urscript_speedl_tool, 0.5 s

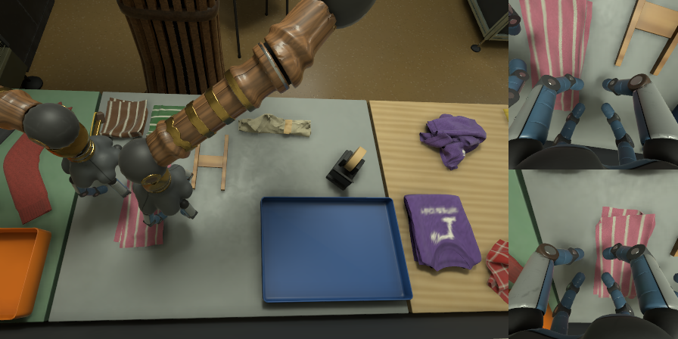R -337 731 255, -1 100 0, 71 1 -70, 56, tips 0 -37 179, 38 0 179, 0 38 179, -38 0 179. L -172 732 192, -3 100 0, 55 1 84, 56, tips 0 37 179, 38 0 179, 0 -38 179, -38 0 179. Base. Camera 800, 6 93 37, 100 -7 0

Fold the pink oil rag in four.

speedl(in_tool([-0.057, 0.033, 0.025, -0.01, 0.02, 0.02]), a=5) # right
rq_move(182) # right
set_thumb([0.000, 0.000, 0.000]) # right
set_index([0.000, 0.000, 0.000]) # right
set_middle([0.000, 0.000, 0.000]) # right
set_ring([0.000, 0.000, 0.000]) # right
speedl(in_tool([0.040, 0.032, 0.025, -0.02, -0.05, 0.38]), a=5) # left
rq_move(181) # left
set_thumb([0.000, 0.000, 0.000]) # left
set_index([0.000, 0.000, 0.000]) # left
set_middle([0.000, 0.000, 0.000]) # left
set_ring([0.000, 0.000, 0.000]) # left
set_base([0.000, 0.000, 0.000])
